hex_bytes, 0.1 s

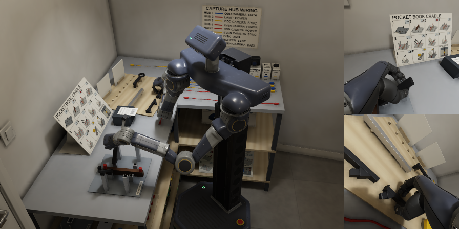R -148 1230 1933, 8 97 24, -94 0 33, 28, tips 15 25 124, 24 68 126, 6 68 125, -10 40 66, -21 39 59. L -356 1122 1293, 9 81 58, 99 -1 -13, 15, tips 15 -30 125, 23 -59 125, 6 -61 125, -10 -43 56, -22 -42 51. Base. Camera 1260, -3 60 80, 100 5 0

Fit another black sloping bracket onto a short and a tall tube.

800800800800800800B58800800800800800800800800800800800800800800800800800800800800800FF0800800800800800800800800800800800800800800800800800800
